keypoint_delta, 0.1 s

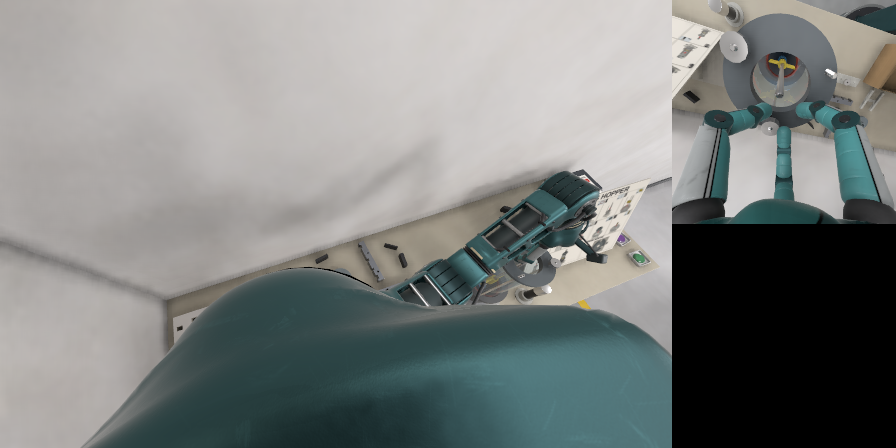R 461 593 252, 0 100 0, -100 0 -6, 29, tips 0 -25 153, 22 13 153, -15 9 149. Base. Head -20 62. Camera 1701, 0 88 47, 100 0 0

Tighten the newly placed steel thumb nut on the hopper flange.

R502501508505500501496500499t500500500i499500500m495503502
